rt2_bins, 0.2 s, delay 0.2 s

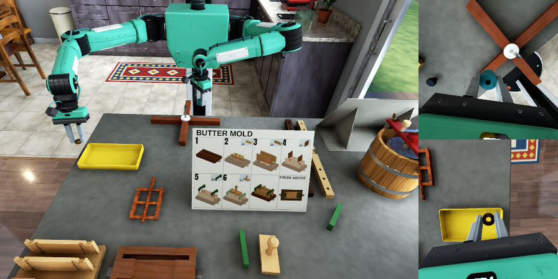R 765 -431 168, 25 4 -97, 14 -99 0, 25. L 455 26 155, 0 0 -100, -82 -57 0, 32. Base. Camera 1465 60 787, -76 1 -65, -1 100 2

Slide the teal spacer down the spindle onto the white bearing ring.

0 128 128 128 128 128 128 255 122 110 121 128 128 128 203 128 128 128
